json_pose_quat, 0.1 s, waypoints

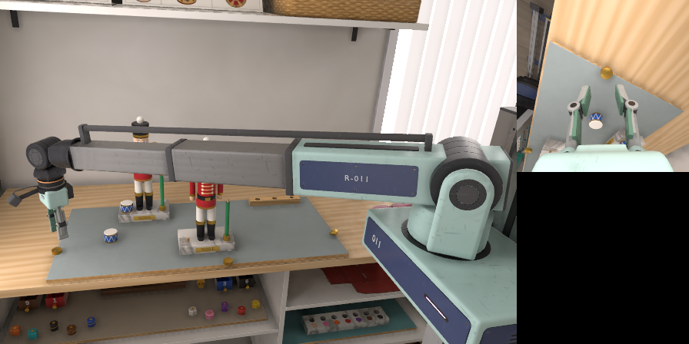R 861 -491 85, -1 0 -100, 51 -86 0, 41. Base. Camera 585 594 705, -23 -89 -38, -97 23 6
{"arm": {"position": [0.861, -0.491, 0.085], "rotation": [0.001, 0.964, 0.267, -0.004], "gripper": 0.041}, "base": [0.000, 0.000, 0.000]}

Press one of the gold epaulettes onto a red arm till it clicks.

{"arm": {"position": [0.876, -0.491, 0.061], "rotation": [-0.001, 0.966, 0.259, 0.001]}}
